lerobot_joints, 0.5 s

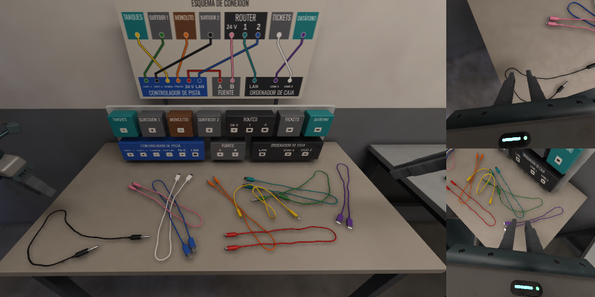R joints 108 92 -94 113 105 -70 -17, 517 -489 234, 45 35 -82, 62 -79 0, 22. L joints 103 85 -99 108 89 -79 11, 525 551 145, 26 -5 -97, -21 -98 0, 30. Torso joints 647. Base. Head 0 36. Camera 138 0 589, 81 0 -59, 0 -100 0
{"right_j1.pos": 107.8, "right_j2.pos": 92.5, "right_j3.pos": -93.5, "right_j4.pos": 113.2, "right_j5.pos": 105.1, "right_j6.pos": -70.1, "right_j7.pos": -17.3, "right_grip.pos": 17, "left_j1.pos": 102.8, "left_j2.pos": 85.3, "left_j3.pos": -98.6, "left_j4.pos": 108.0, "left_j5.pos": 89.4, "left_j6.pos": -78.7, "left_j7.pos": 10.5, "left_grip.pos": 24, "t1.pos": 647.1, "forward.pos": 0.0, "left.pos": 0.0, "turn_left.pos": 0.0, "pan.pos": -0.1, "tilt.pos": 36.0}

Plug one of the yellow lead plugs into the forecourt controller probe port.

{"right_j1.pos": 106.1, "right_j2.pos": 76.8, "right_j3.pos": -98.5, "right_j4.pos": 119.6, "right_j5.pos": 105.1, "right_j6.pos": -61.0, "right_j7.pos": -14.9, "right_grip.pos": 17, "left_j1.pos": 104.1, "left_j2.pos": 74.6, "left_j3.pos": -100.4, "left_j4.pos": 124.7, "left_j5.pos": 86.8, "left_j6.pos": -77.9, "left_j7.pos": 33.1, "left_grip.pos": 24, "t1.pos": 648.2, "forward.pos": 0.0, "left.pos": -0.1, "turn_left.pos": 0.0, "pan.pos": -0.2, "tilt.pos": 36.0}
